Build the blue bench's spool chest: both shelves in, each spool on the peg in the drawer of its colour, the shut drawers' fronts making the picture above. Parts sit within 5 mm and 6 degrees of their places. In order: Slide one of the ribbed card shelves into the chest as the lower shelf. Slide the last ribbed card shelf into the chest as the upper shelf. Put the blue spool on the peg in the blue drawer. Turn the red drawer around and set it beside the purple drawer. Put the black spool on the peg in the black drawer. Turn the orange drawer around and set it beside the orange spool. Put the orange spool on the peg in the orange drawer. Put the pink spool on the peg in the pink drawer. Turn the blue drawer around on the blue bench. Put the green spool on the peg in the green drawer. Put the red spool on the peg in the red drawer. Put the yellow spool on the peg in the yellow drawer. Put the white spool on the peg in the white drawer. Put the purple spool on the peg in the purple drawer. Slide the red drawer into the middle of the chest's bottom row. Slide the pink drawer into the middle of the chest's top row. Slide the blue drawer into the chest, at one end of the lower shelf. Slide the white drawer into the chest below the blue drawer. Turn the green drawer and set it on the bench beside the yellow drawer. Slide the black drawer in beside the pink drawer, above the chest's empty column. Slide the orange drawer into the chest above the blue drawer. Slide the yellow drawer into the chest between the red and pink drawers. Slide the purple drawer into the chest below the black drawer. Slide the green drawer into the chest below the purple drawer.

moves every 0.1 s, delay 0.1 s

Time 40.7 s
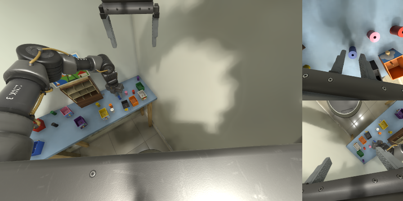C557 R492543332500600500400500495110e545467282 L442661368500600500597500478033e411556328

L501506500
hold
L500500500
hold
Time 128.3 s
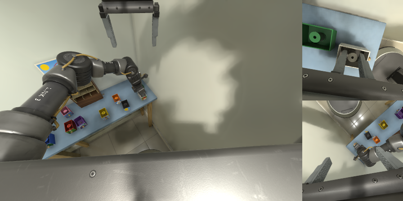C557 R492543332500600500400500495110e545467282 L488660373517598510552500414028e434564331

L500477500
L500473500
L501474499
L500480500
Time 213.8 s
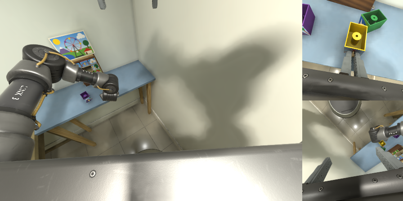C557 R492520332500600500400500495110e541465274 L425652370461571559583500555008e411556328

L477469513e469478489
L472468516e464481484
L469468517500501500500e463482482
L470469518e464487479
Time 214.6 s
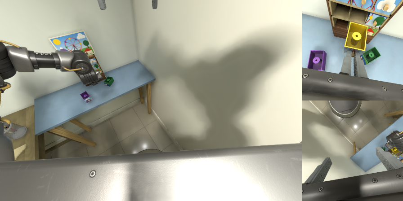C557 R492521332500600500400500495110e541465275 L403627384462571559584500554008e386542316

L494497507
hold
L500500501
hold
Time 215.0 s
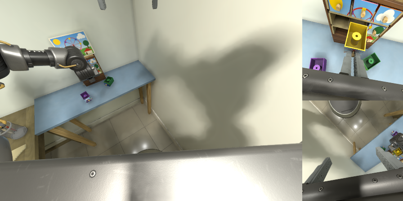C557 R492521332500600500400500495110e541465274 L401626387462571560585500553008e385541315

hold
L500500500501500500500
L499499502501499501500
L497498504502499501500
L497498505
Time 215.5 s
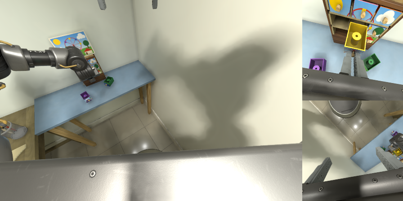C557 R492521332500600500400500495110e541465274 L400625387461570560584500554008e385542315

L497500504
L497500504
L497500504
L498499503
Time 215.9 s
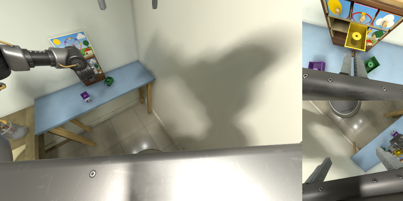C557 R492521332500600500400500495110e541465274 L399625389461569561584500554008e385542315

hold
hold
hold
L499500502
L497500506
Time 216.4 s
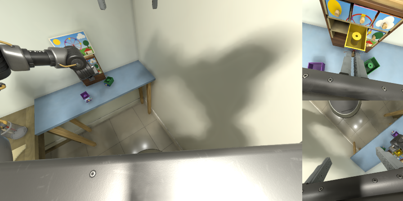C557 R492521332500600500400500495110e541465274 L398625390461569561584500554008e385542315

L494500510
L491499513
L490499515
L490500515499500500500
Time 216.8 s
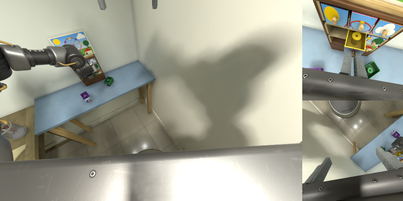C557 R492521332500600500400500495110e541465274 L395625396461569561584500554008e385543315

L491500515
L491500514
L493500511
L495500508
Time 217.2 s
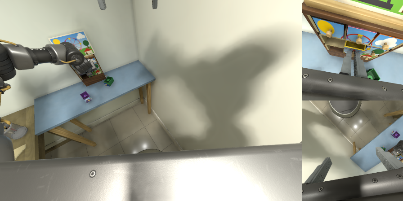C557 R492521332500600500400500495110e541465274 L391625402461570560584500554008e387544316

L497500505
L498500503
hold
hold
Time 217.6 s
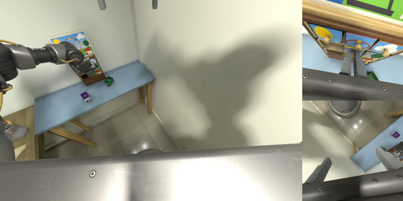C557 R492521332500600500400500495110e541465274 L390625403461570560584500554008e387544317

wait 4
L499500500
hold
hold
hold
L500500500500500500515
hold
hold
hold
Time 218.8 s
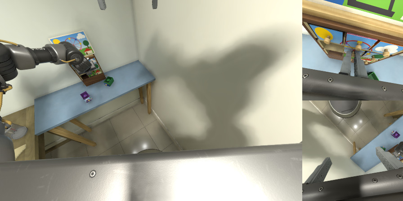C557 R492521332500600500400500495110e541465274 L390625403461570560584500554023e387544317

hold
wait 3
L502499497
L505500492
L507503482500499500500
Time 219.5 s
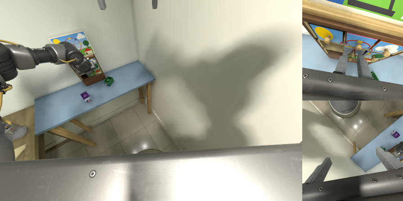C557 R492521332500600500400500495110e541465274 L390625403461570560584500554023e387544316

L508507472500498500500e494497495
L507513462500496500500
L505518456499495500500
L504521452499494500500
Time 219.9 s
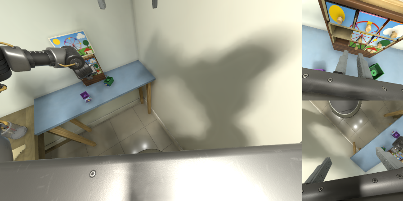C557 R492520332500600500400500495110e541465274 L393629389459570559582500557023e383545314

L502522450500494500500
L502524449500494499500e497513498
L502523450499494499500
L502521455499494500500
